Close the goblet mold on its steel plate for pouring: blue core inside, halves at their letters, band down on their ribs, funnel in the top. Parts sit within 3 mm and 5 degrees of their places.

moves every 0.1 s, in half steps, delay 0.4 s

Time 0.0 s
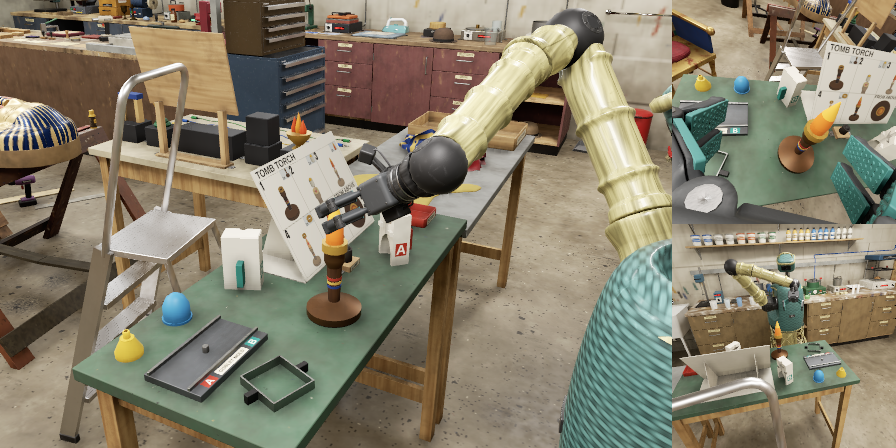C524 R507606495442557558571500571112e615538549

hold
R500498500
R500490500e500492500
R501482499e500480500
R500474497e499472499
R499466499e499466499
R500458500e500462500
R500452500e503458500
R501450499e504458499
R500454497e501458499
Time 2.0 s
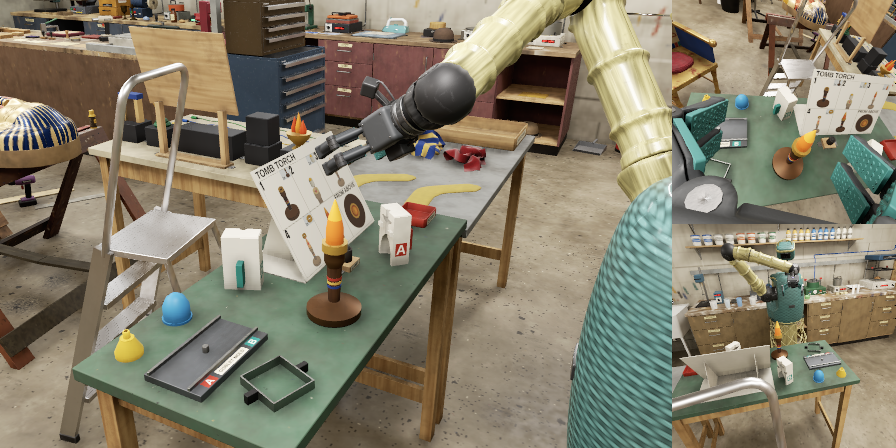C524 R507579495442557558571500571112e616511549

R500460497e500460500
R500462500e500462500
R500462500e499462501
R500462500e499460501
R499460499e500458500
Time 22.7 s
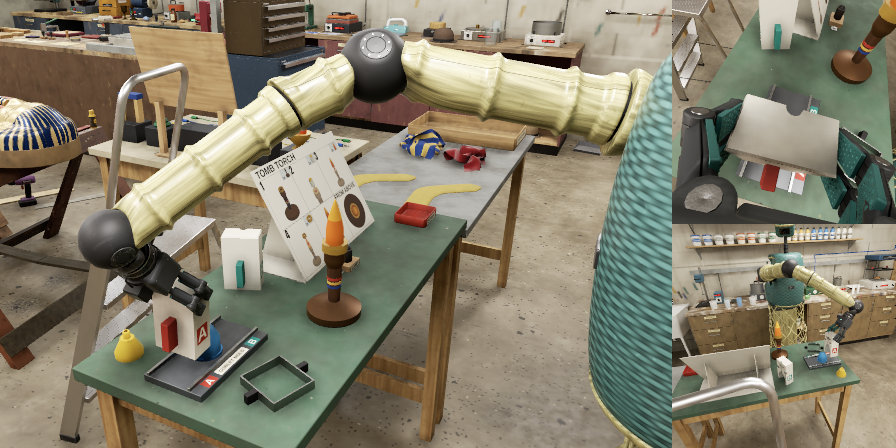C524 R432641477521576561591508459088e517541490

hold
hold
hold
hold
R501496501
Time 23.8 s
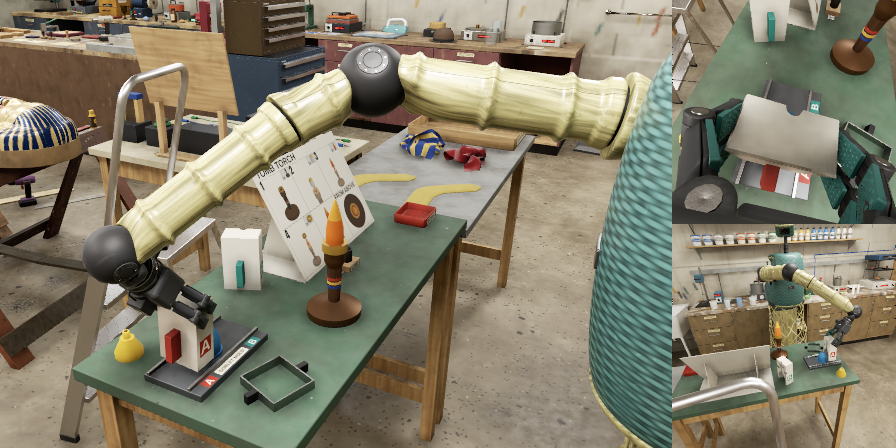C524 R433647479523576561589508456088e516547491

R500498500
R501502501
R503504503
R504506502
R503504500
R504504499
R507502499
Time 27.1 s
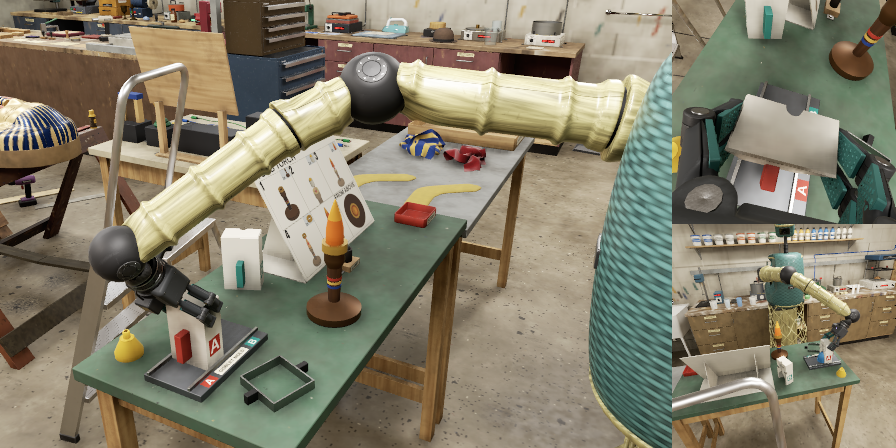C524 R435652485528577557590500455088e517551494

hold
hold
hold
hold
hold
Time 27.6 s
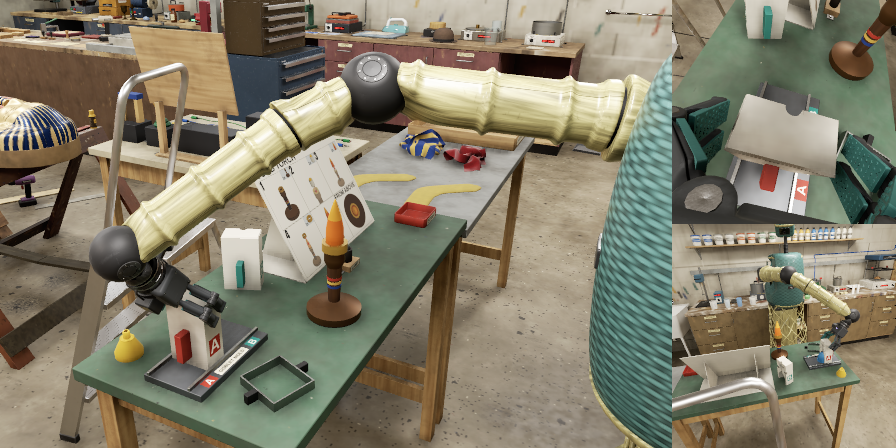C524 R435652485528577557590500455110e517551494

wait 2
R496474490
R492450483
R492440485501498501500
R494448500503496500500
R501462540501488499500
R506474578501482499500
R517482604501480499500
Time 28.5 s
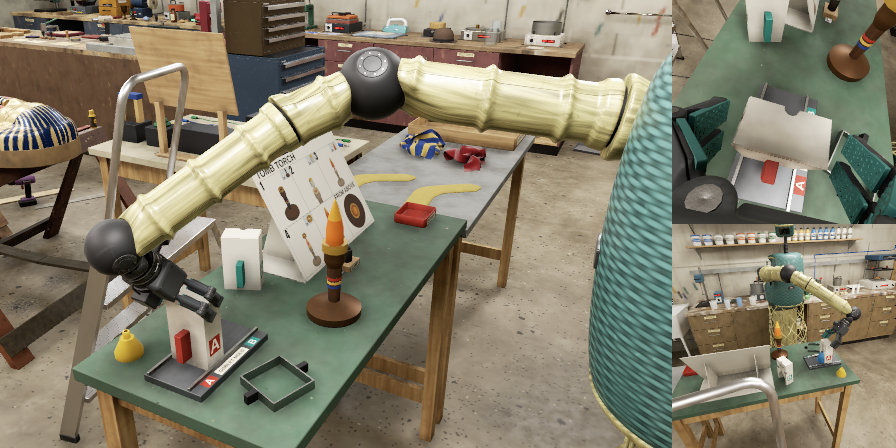C524 R434646483528577557590500455110e517548493

R522486613501478499500
R523490614501480499500
R522492613501480499500
R523492617503480500500
R525492613503482500500
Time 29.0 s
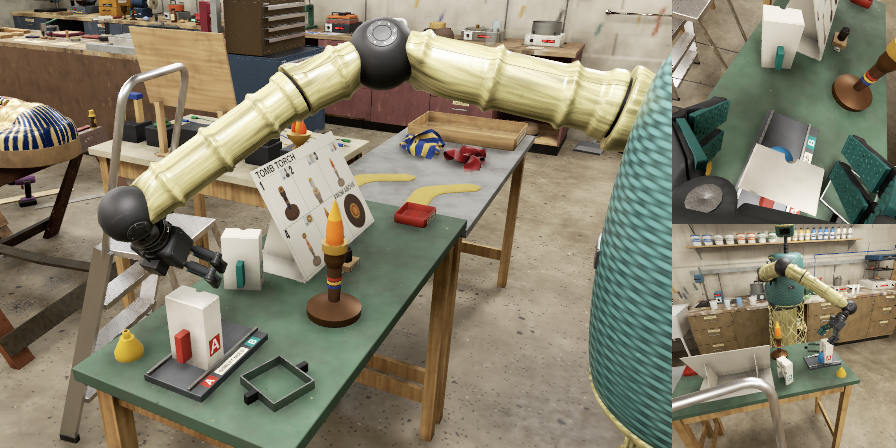C524 R435637498521576562595500467110e521537504

R525492613501484499500
R524496606501486499500
R520506593503490500500
R516514577501492501500
R510522553500494500500
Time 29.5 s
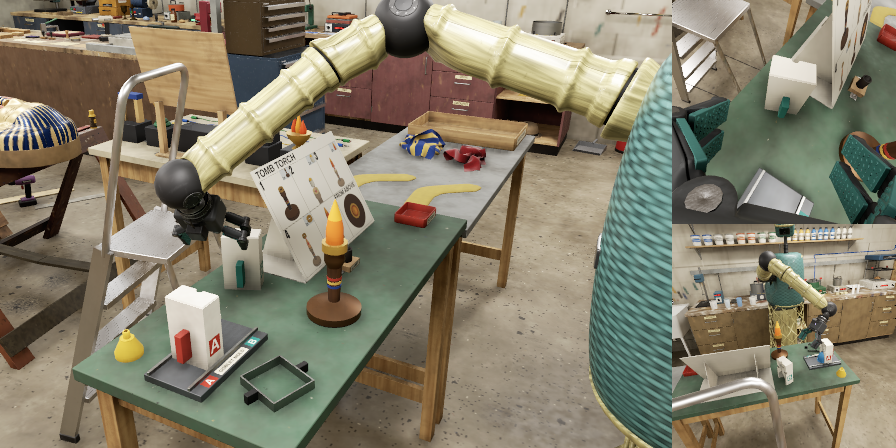C524 R441635530509574567599500486110e533528525

R504524531
R501516513
hold
R501498499
hold
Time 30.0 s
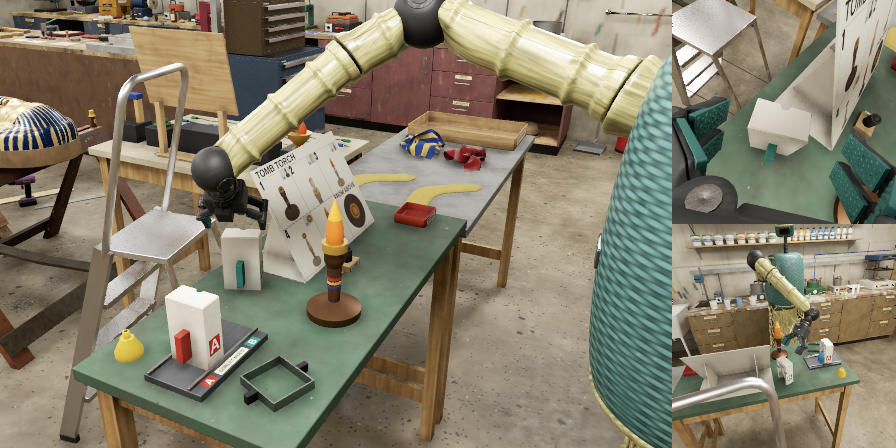C524 R446637553503574568600500496110e542527538

R500504503
R500526511
R498548521
R500558527
R500554527
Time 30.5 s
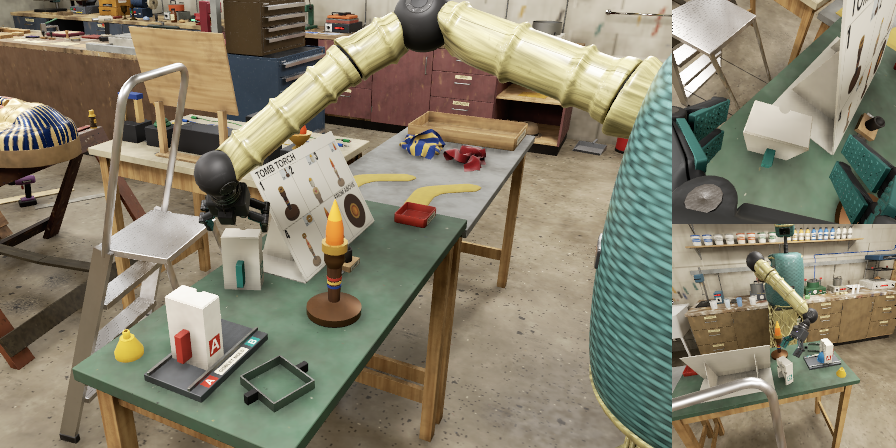C524 R447639555503573568600500496110e542528538

R502546520
R501532513
R501516507
hold
hold
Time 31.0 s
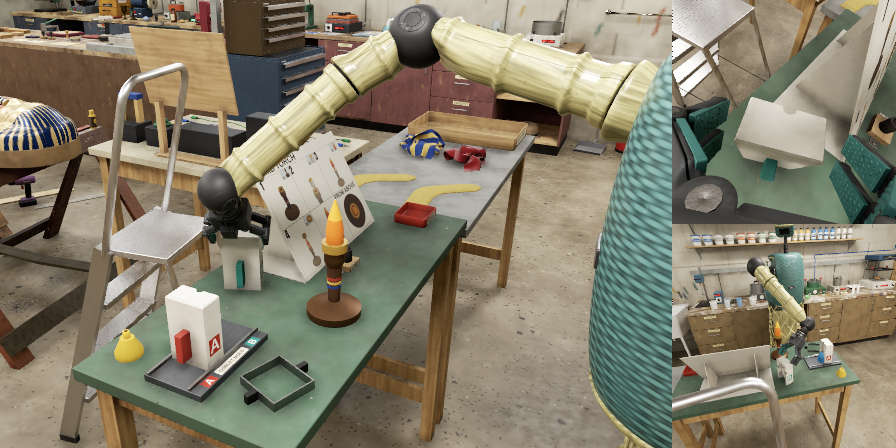C524 R446651561503574568600500496110e540537539

R500498500500500500465
hold
hold
hold
hold
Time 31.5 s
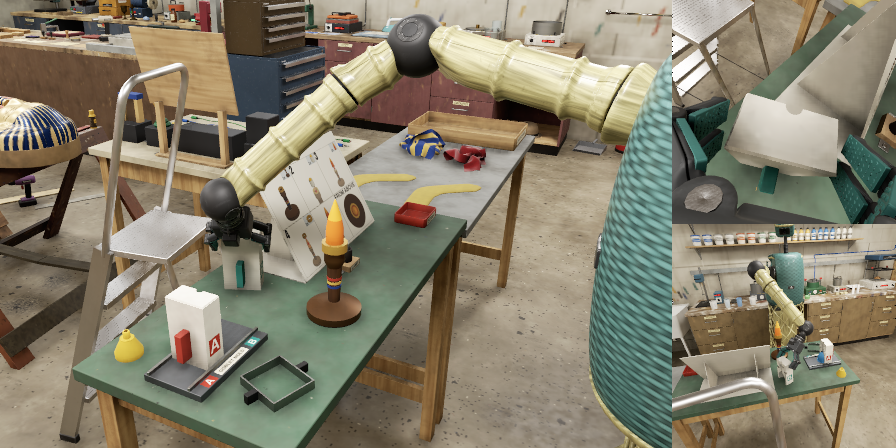C524 R446656563503573568600500496110e539540540

R501500499
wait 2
R501474499
R501450499
R497444494500490500500
R499454487500478500500
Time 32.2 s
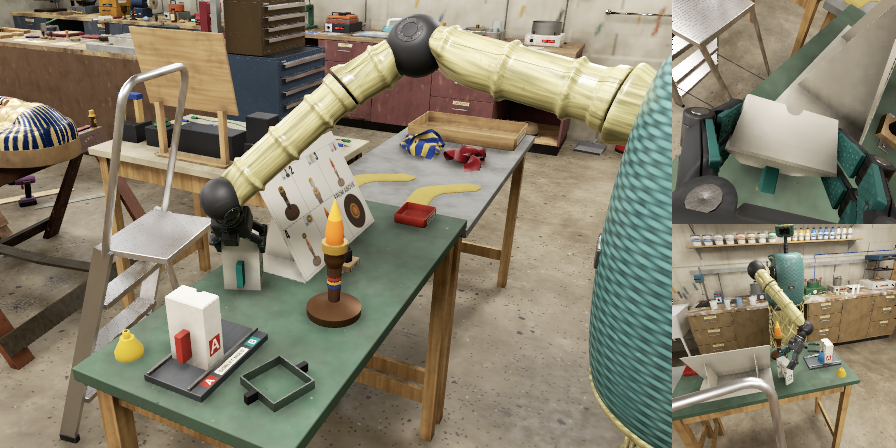C524 R446655563503573568600500496088e539540540

R498468480500464500500
R497478476501452499500
R497482473501446499500
R497482467499442499500
R500486462500440497500
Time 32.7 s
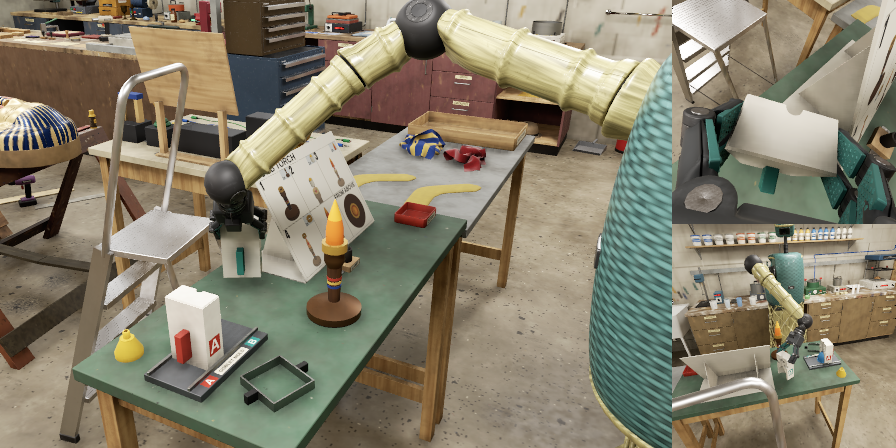C524 R446645561495574568600500508088e543532542

R502488458500440497500
R501488453500440497500
R498488450501440499500
R501490448501440499500e533482521
R502490446500440500500e532482520
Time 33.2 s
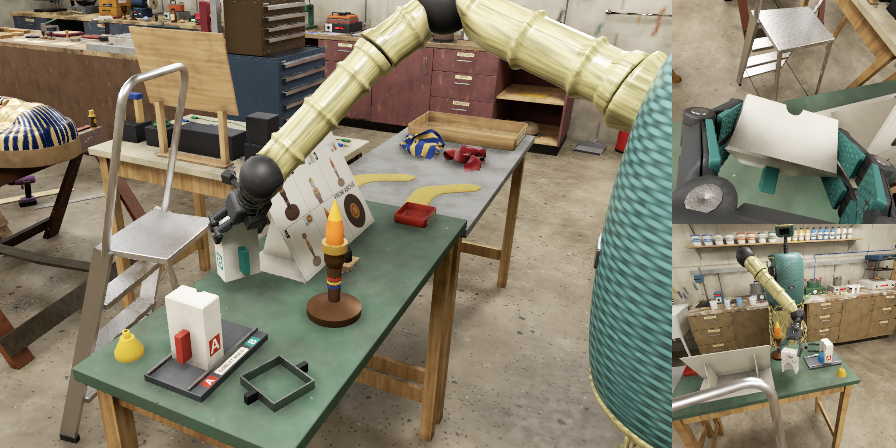C524 R445642553461573556581498559088e553521548

R502492443501440499500e528488518
R502492443501440499500e522490515
R501492445501438499500e515490508
R501492448501440501500e511488503
R502496449501440501500e503490497
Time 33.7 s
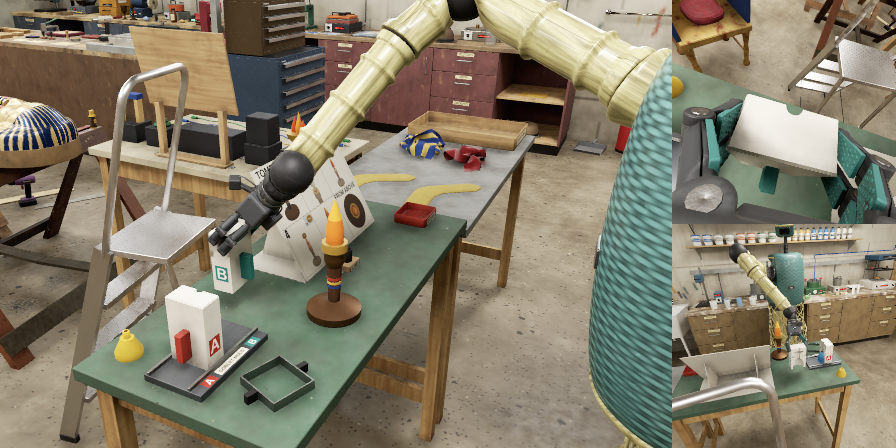C524 R445641539438574527536496593088e562516555

R504496451503440500500
R503496453503440500500
R502496455501440501500
R502500458501440501500
R503504462501442501500
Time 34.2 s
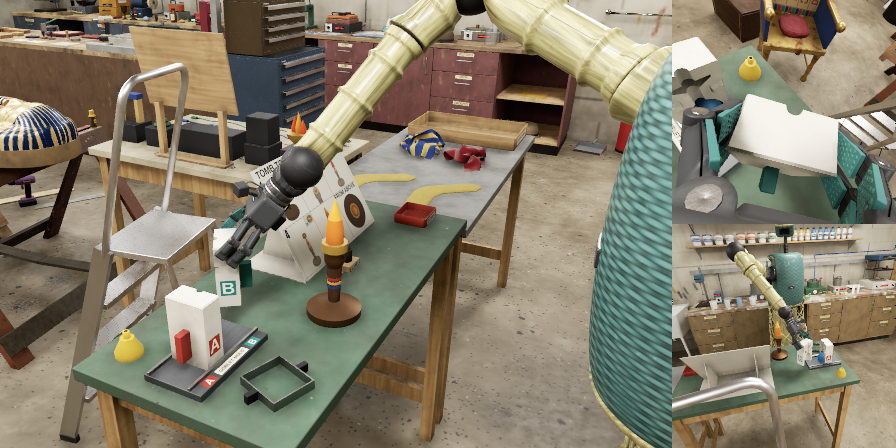C524 R446640524433574489478495597088e566513557

R502506463500446503500
R500508465500450503500
R497512467500460503500
R493516466500468503500
R492520467501478501500
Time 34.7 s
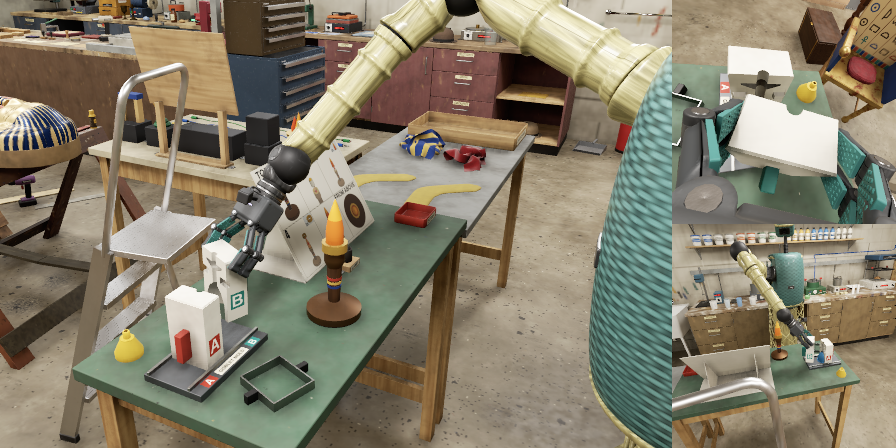C524 R447641512449573456430493571088e562513553

R490518474501488501500
R495510483
hold
hold
hold
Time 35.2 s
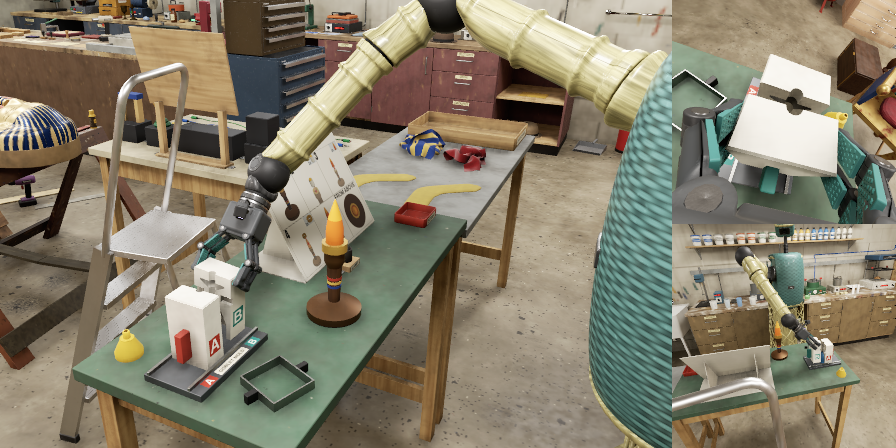C524 R445646503464573442411492545088e554521550

hold
R500498500
R501502499
R502506496
R502506496
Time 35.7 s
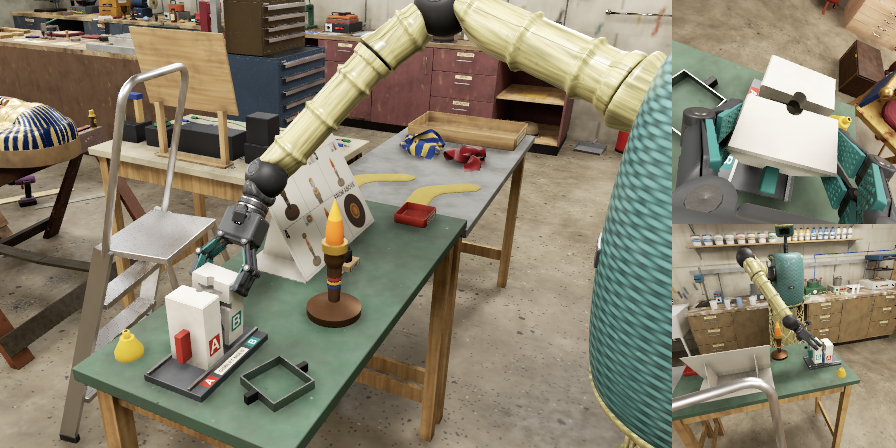C524 R445648502464573442411492545088e552522549

R503504497
R506500495
R507496493499500499500
R506496495
R502498496496500496500
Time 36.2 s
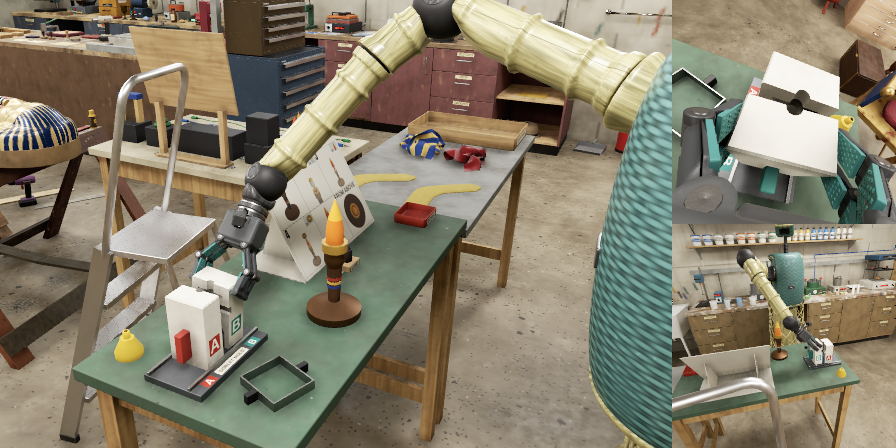C524 R445650501464573442411492545088e552524549

R497498497495500491500
R496500496493500490500
R496500496495500491500
R496500496496500493500
R495500494
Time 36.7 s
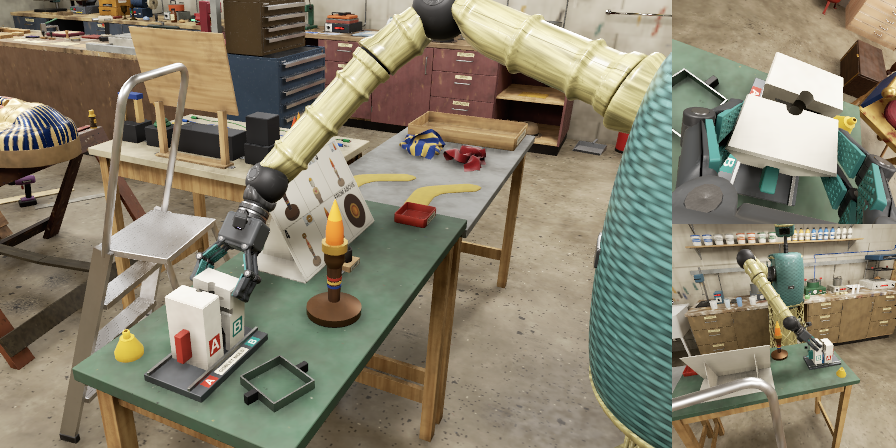C524 R445650501465573441411493544088e552524549

R493500493
R493498493497500497500
R495496491
R496498490
R496498490
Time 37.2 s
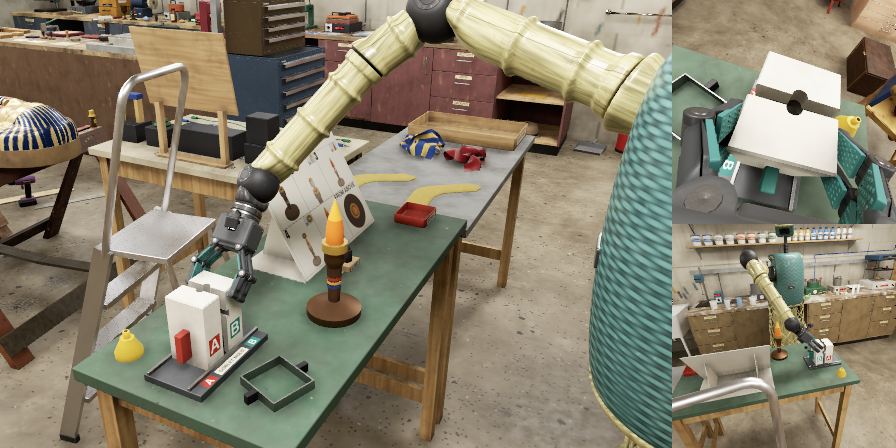C524 R443651500469573439410499544088e548525546

R496498490
hold
R500498497
hold
hold
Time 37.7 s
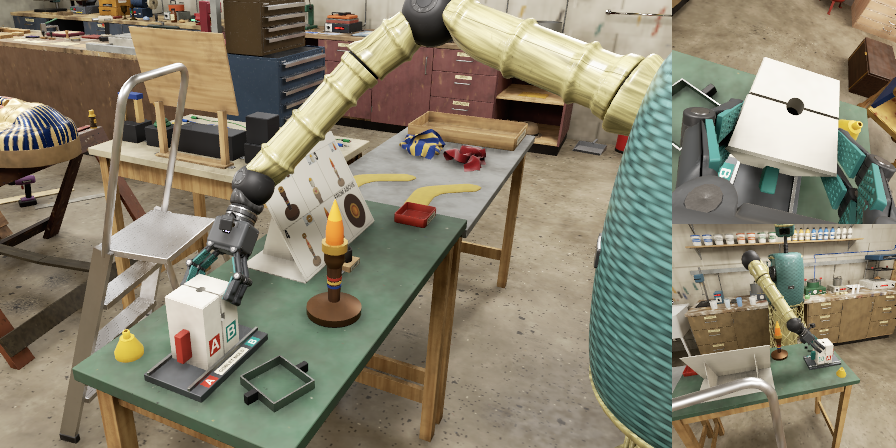C524 R441651498470573439410500545088e546526544

R500500500
R500506497500500500522
hold
R500504500
hold
hold
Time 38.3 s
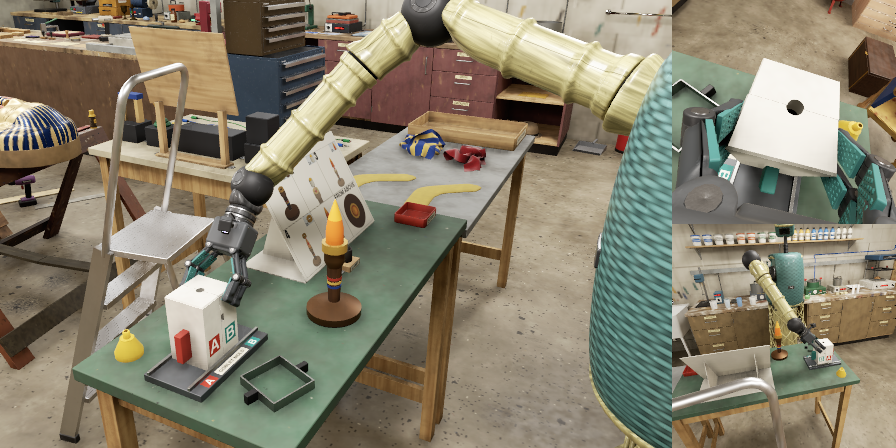C524 R441651497470573439410500545088e546526543

hold
hold
hold
R505474509
R511448517
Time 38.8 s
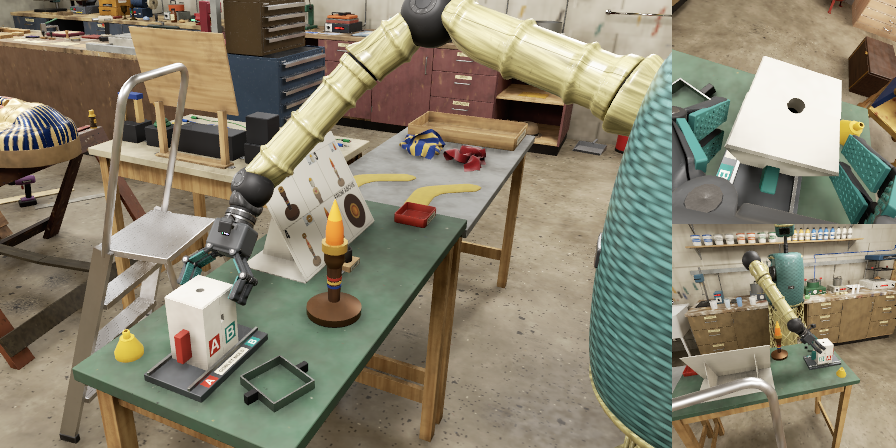C524 R441652497470573439410500545110e545527543

R518438516500502500500
R525448504500506500500e533454513
R545464484503516497500e542444513
R571482465504522496500e543436509
R590494453507524496500e542438505
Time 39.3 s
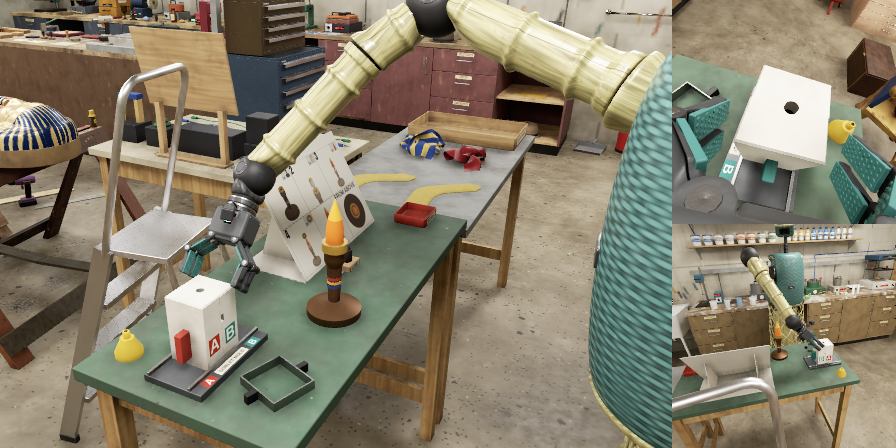C524 R443645500469573439411500545110e548522544

R597506449507524493500e537450504
R596530450506520495500
R585552457504516496500
R572572464500514497500
R560580464499510499500
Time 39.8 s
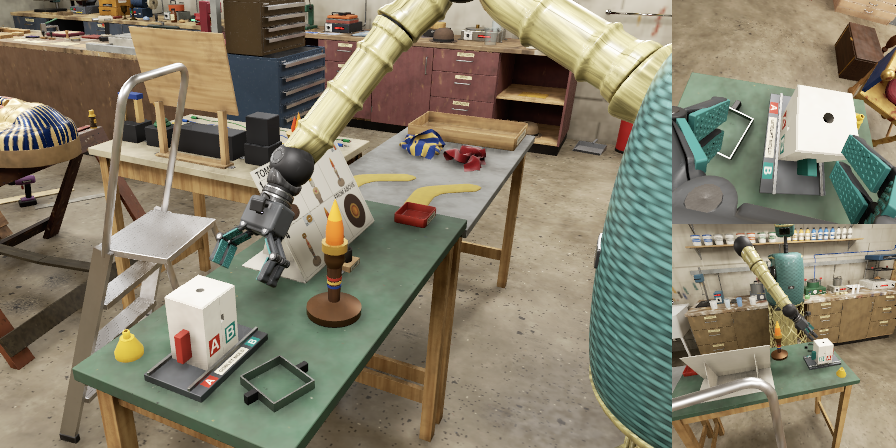C524 R461639493461576449420499560110e559507547

R544574471499506499500
R529566473499504501500
R511550479499504501500
R503538486
R499520493
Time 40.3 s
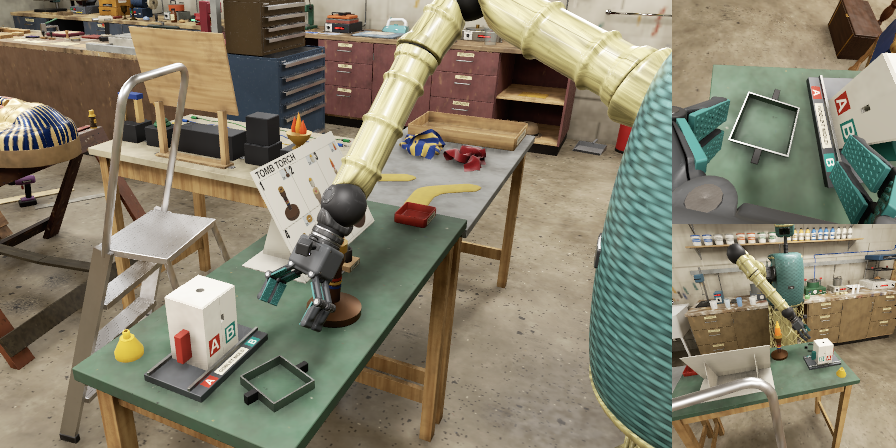C524 R481656482456578456430500571110e565516557

hold
hold
hold
R488518490
R477536478
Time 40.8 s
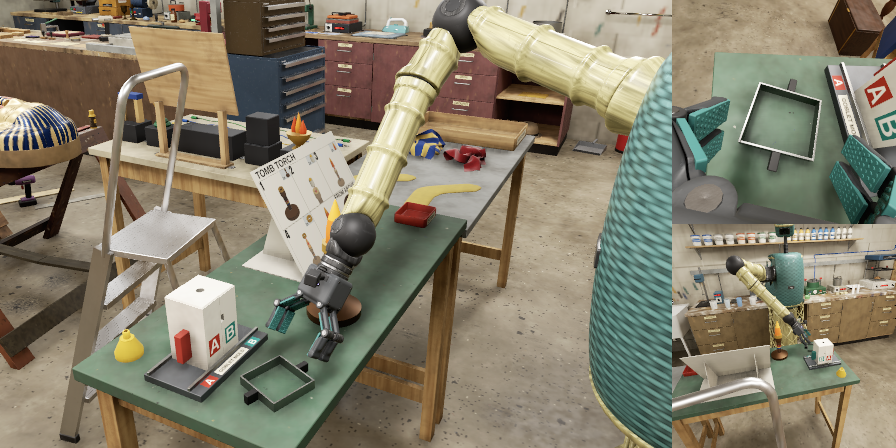C524 R483666478454578457431500573110e564532563

R476546476
R480544481
R489538488
R497530497
R500518500
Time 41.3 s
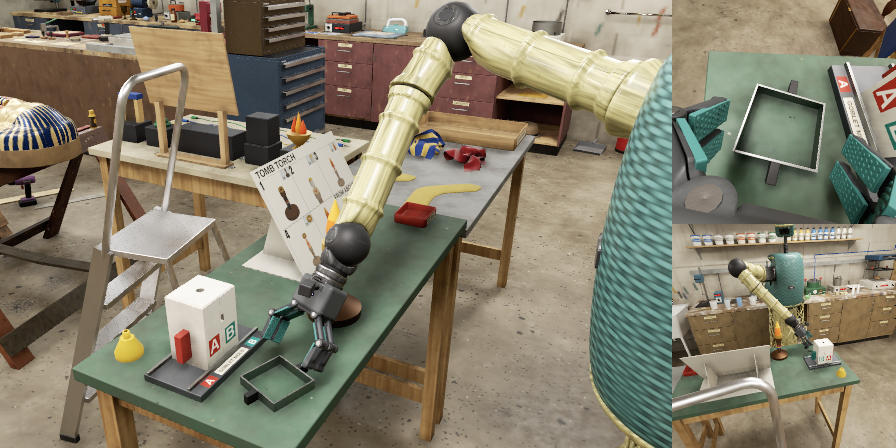C524 R480671475455578456431500572110e561536561

R500508500
hold
hold
hold
R500500500500500500481
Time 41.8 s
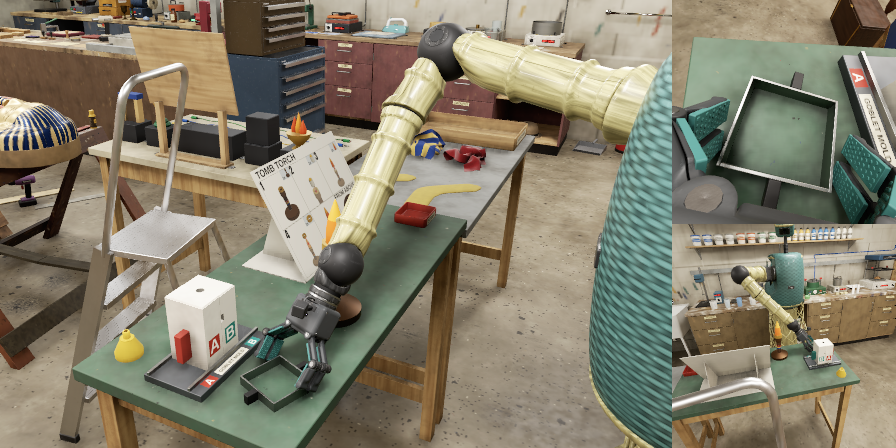C524 R478680473455578456431500573110e557546560

hold
hold
hold
hold
hold
R499470499
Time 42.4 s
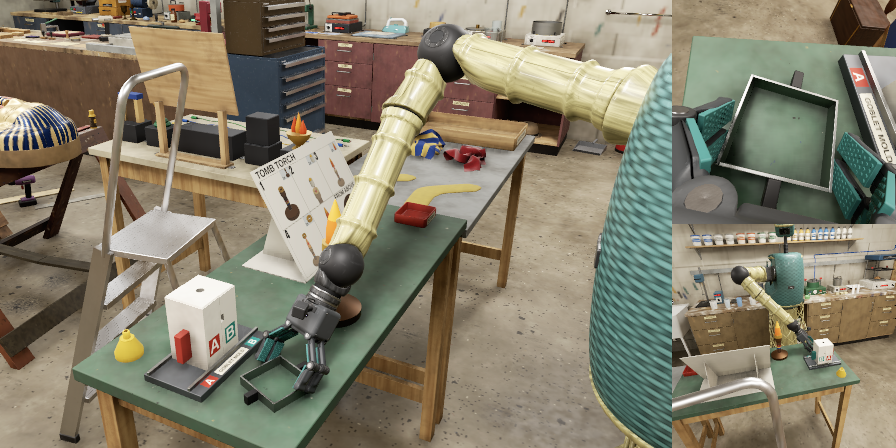C524 R478680473454578457431500573103e557546561

R499440499500502500500
R496410498500514500500e510416488
R494394497500528500500e520414492
R490386501500540500500
R484388504500546500500
R473396509500550500500
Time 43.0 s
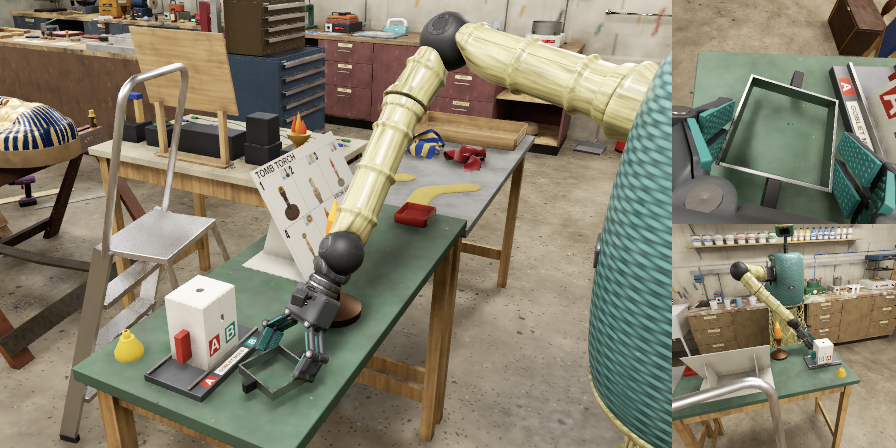C524 R478672473454578457433500574103e558540560

R460406512501554501500
R444428519500556503500
R432446527500556503500
R423464535501556501500e460482453
R422478536500554500500
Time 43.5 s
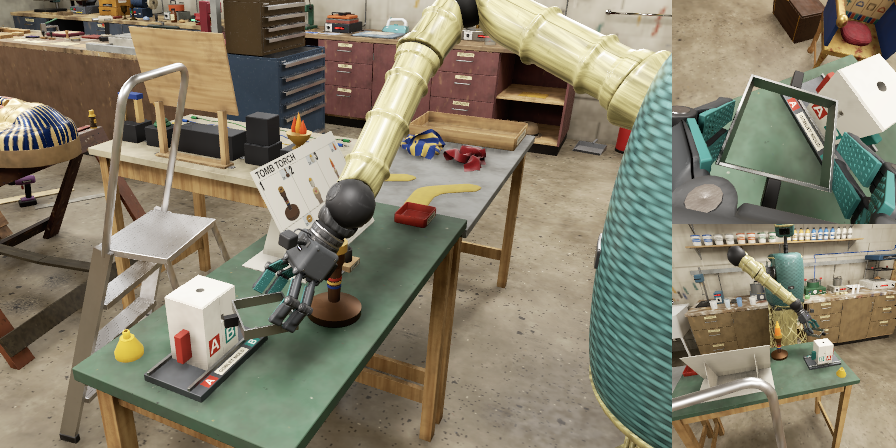C524 R473642475440578480469501595103e563519558

R425488534500548500500
R435500533501540501500
R448510529501534501500
R459520524500526500500
R472526514500516500500
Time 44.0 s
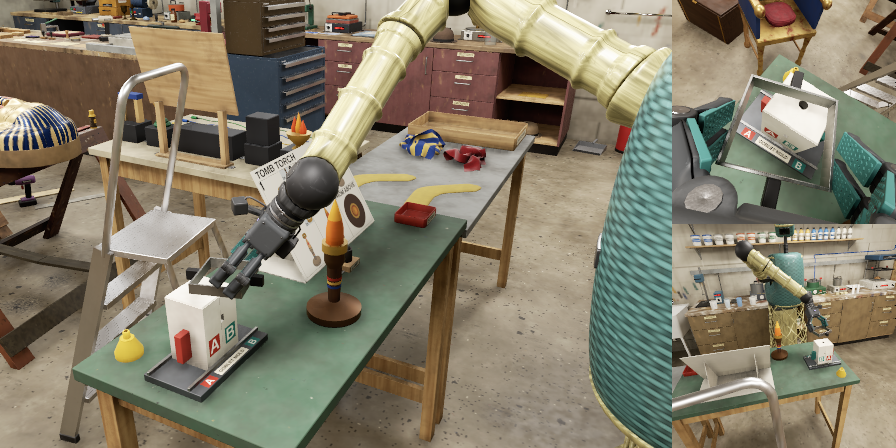C524 R454631483438578512520501598103e556513547

R486528505501508501500
R494518503501504501500
hold
hold
hold
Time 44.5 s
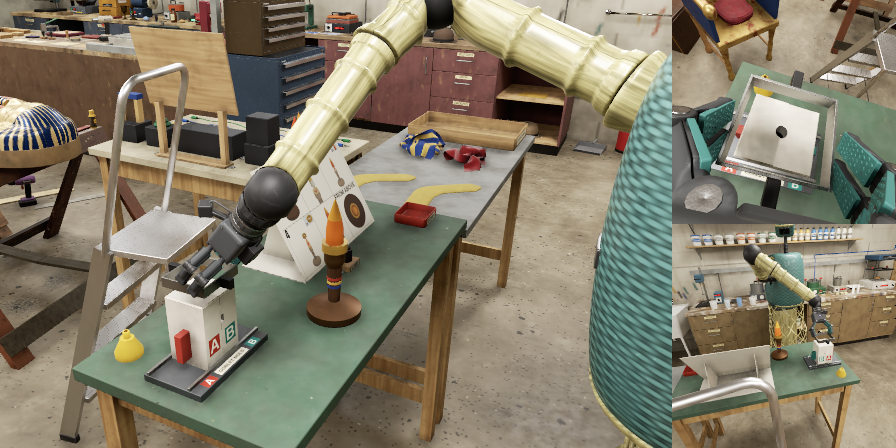C524 R442636489443578527544501590103e546518540

R501502499
R500506500
R499506501
R499506501500502500500
R499508499
R500508497
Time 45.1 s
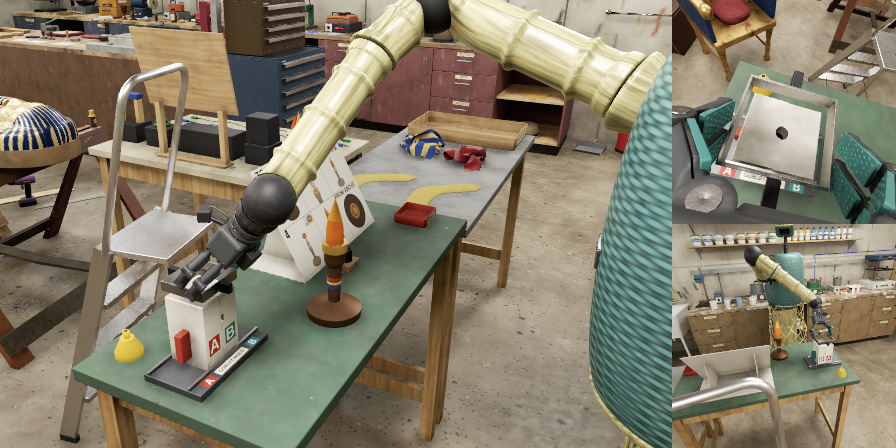C524 R442638489443577528545500589103e545520539

R500508500
R500508500
R501508499
R501506499
R500508500
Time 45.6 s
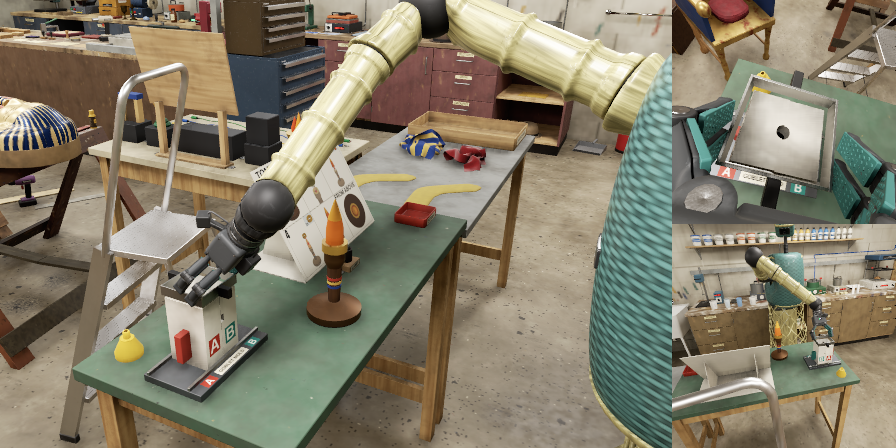C524 R441640489444578528546500589103e544522539

R500510500
hold
R501502499
hold
hold
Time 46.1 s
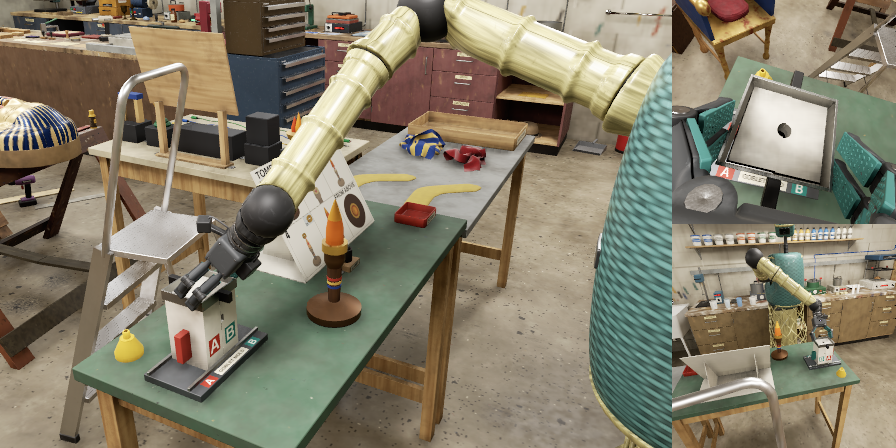C524 R441643490444578528545500589103e543524539

R500498500
R500508500
R500524500
R500536500
R500540500
R501536499
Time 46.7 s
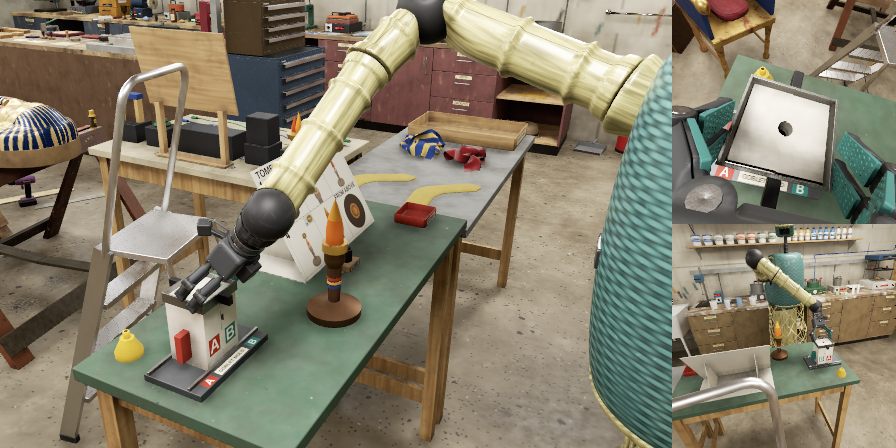C524 R441644490444578528545500589103e543525539

R501528499
R501520499
R500510500
R500504500500500500510
hold
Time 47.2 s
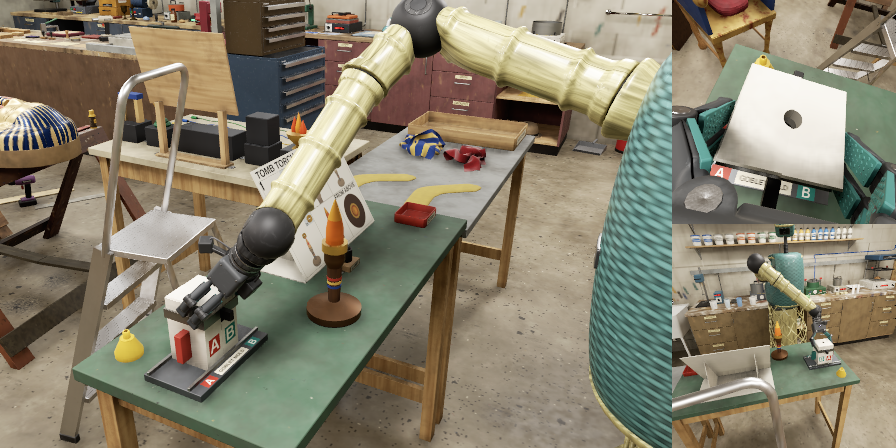C524 R441653490444578528545500589103e540531538

hold
hold
hold
hold
R514472492
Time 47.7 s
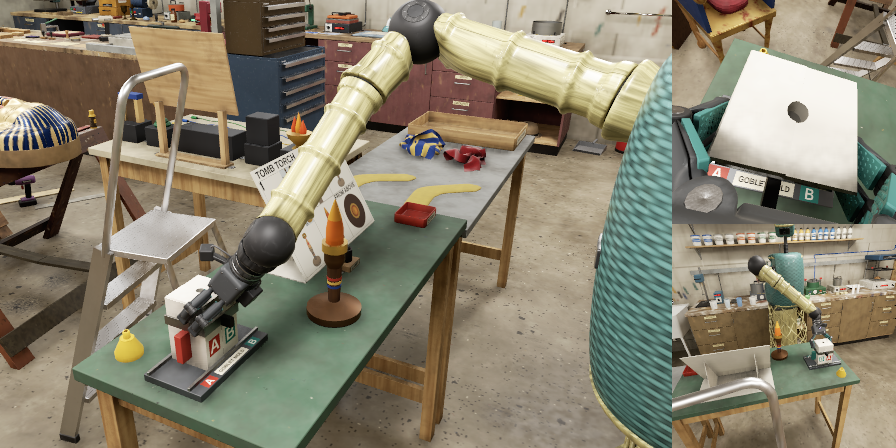C524 R442656490444578528546500589111e540534538

R525448486
R523438484500502500500
R511442485500506500500e509458492
R471442483501516501500e487466465
R430442483501526501500e467478441
R402456481501534501500
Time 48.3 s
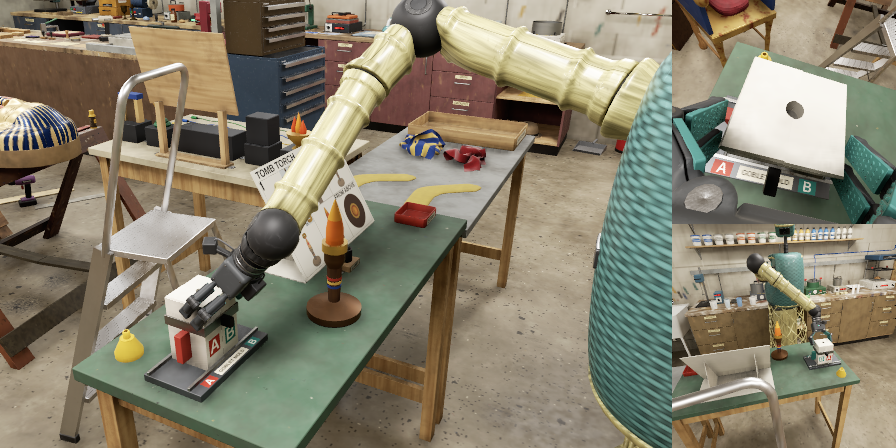C524 R444651488444577528546501589112e542529539

R387472484501536501500
R383492485503534500500
R383508488504532502500
R391524491503532503500
R404534496503534503500
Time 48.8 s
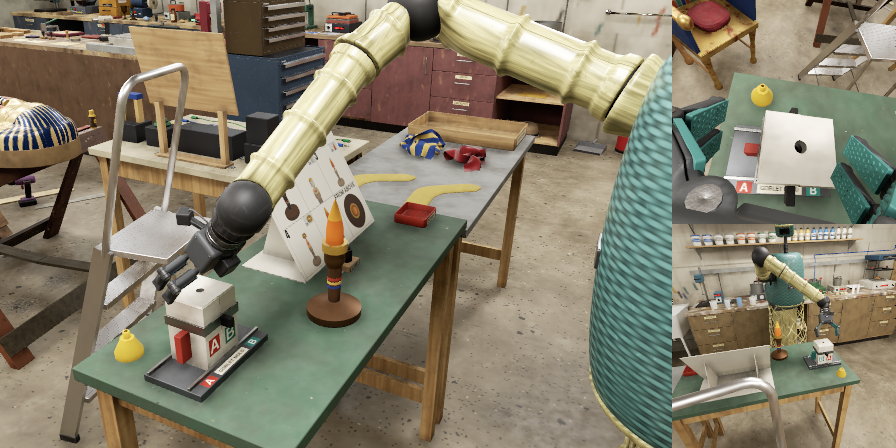C524 R433636484449577539561501579112e536523528

R440550506504532504500
R477568516504532504500
R502576526503528503500
R512576527503520503474
R510564523503512503500
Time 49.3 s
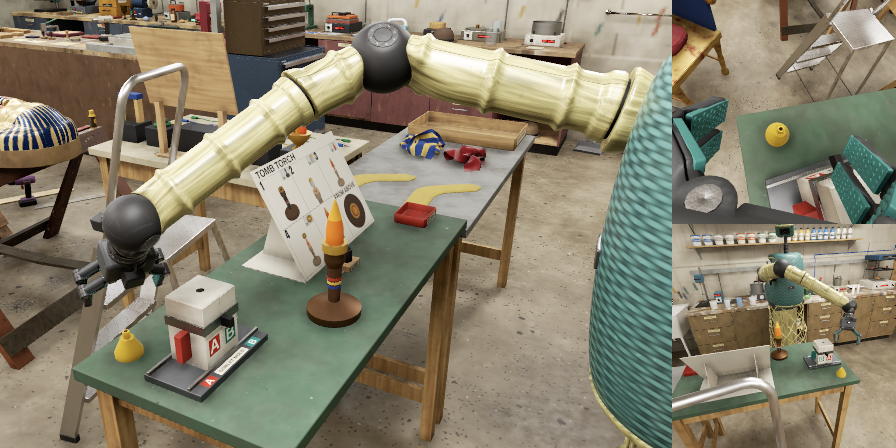C524 R402639481465576554584499555112e519543501

R503548519503506500500
R501526513
hold
hold
hold
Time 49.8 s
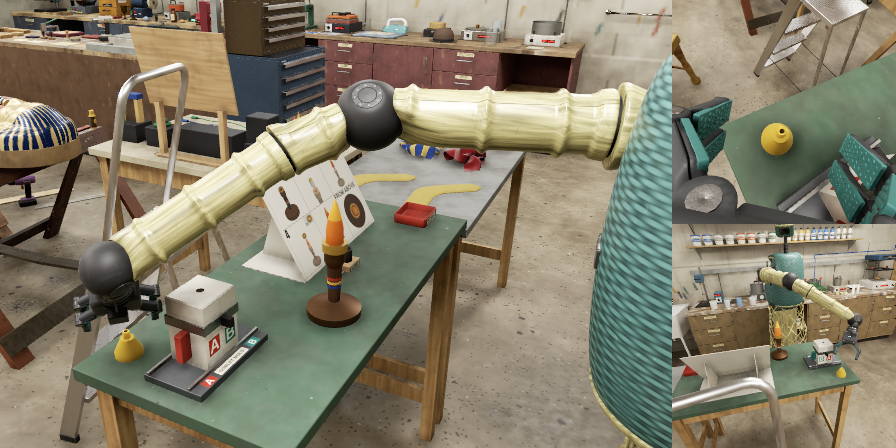C524 R401658487477575562594500535098e515563491

hold
R495524510
R491548519
R491560522
R492556524
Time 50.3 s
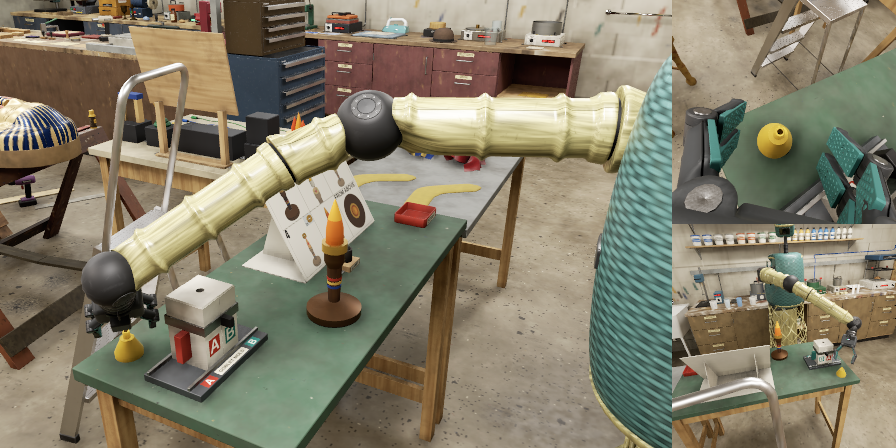C524 R401661488478574563594500534086e515566490

R495544518
R497532514
R497518508
R500508503
R500500500
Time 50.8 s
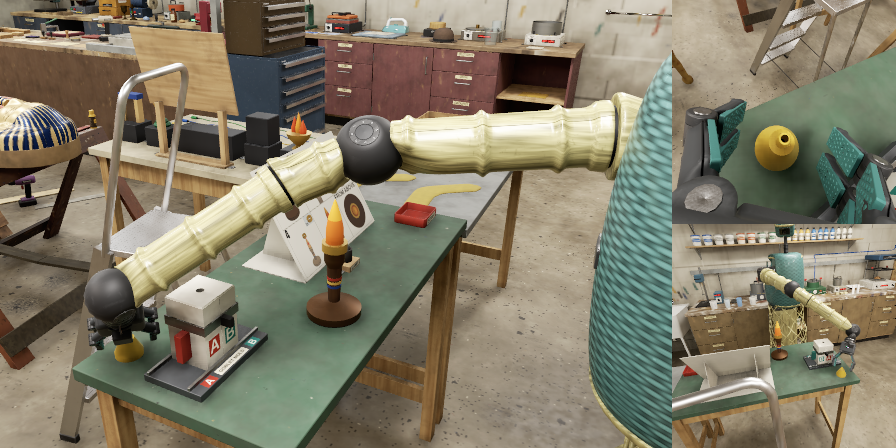C524 R399673493478574563594499534086e516577487

hold
R501500499499500501460
R500500500500500500460
R500498500500500500460
R501500499500500500477
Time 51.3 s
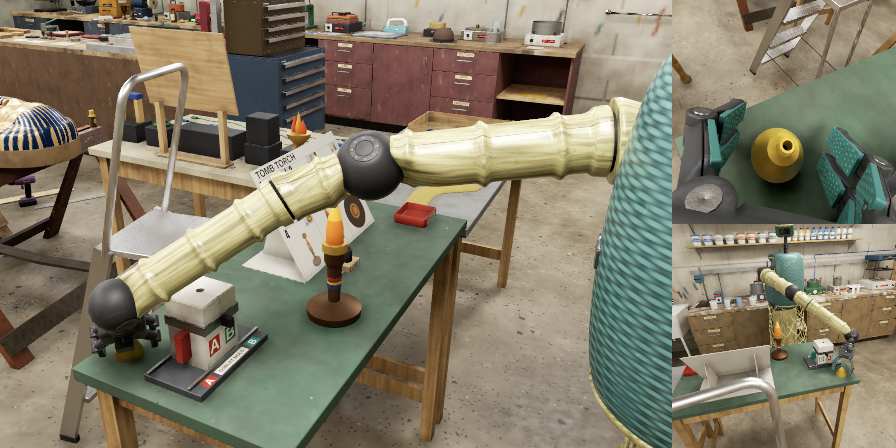C524 R398677495478574563594500534086e516582486

R500498500
hold
hold
hold
hold
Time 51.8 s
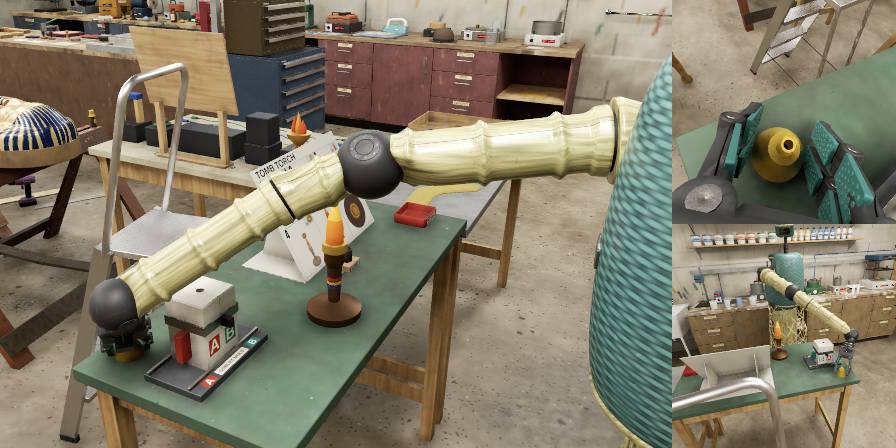C524 R398677495477574563594500534055e516581486

hold
R500474500
R500450497
R504442483494494497500
R506448462487486495500
R508446435482476492500
R514448414477468486500
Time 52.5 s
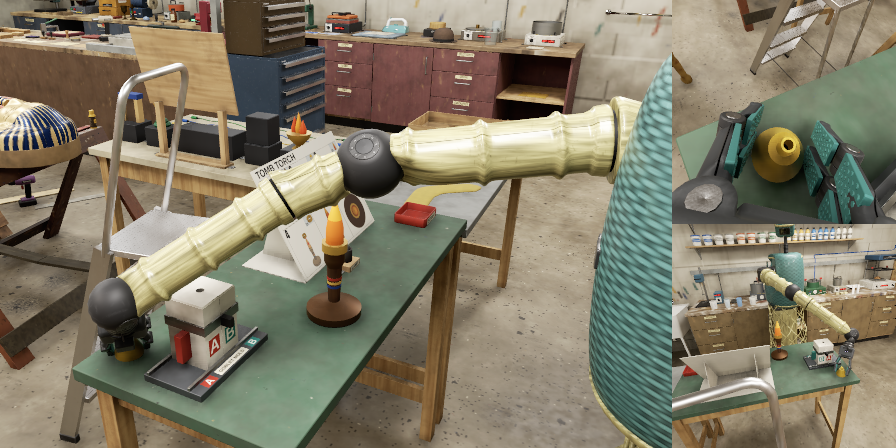C524 R398675495477574563594500534055e516579487

R528454406471460483500
R545462413470456479500
R563474426470456476500
R576486438472454472500
R589494446473454468500
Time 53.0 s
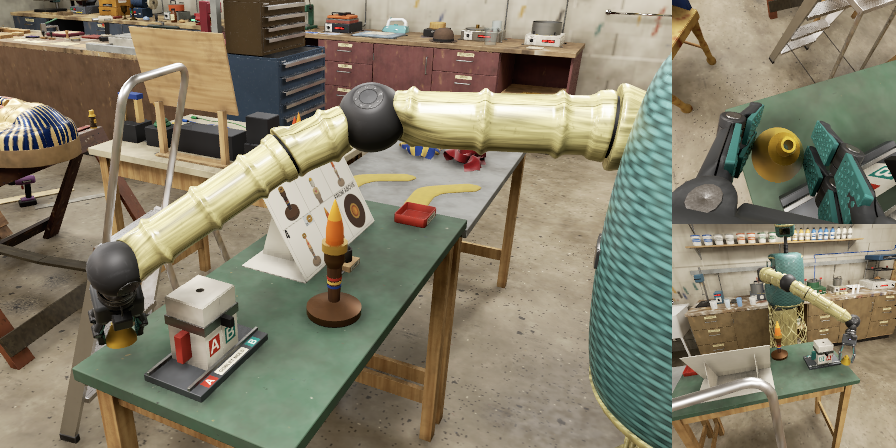C524 R400660482472583549587499550055e517562497

R597500452476454468500
R602506461480454467500
R605512469482454462500
R600516479486454461500
R597518487489454461500
